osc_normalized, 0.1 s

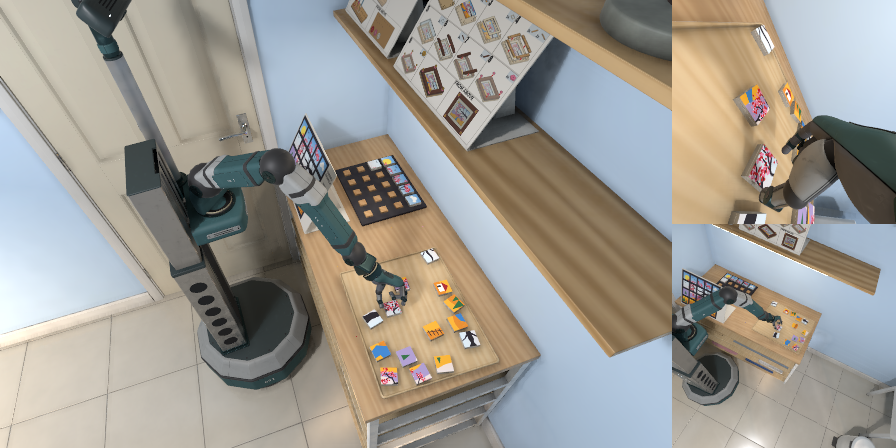R 508 -486 45, -12 -44 -89, 96 -27 0, 37, tips 15 11 124, 15 82 125, 6 44 74. Base. Camera 162 -1058 1227, 19 62 -76, 93 -36 -6

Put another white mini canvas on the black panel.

[0.000, -0.002, -0.001, -0.083, 0.005, 0.057, 0.22, 0.000, 0.000, 0.000, 0.000, 0.000, 0.000, 0.000, 0.000, 0.000, 0.000, 0.000, 0.000]
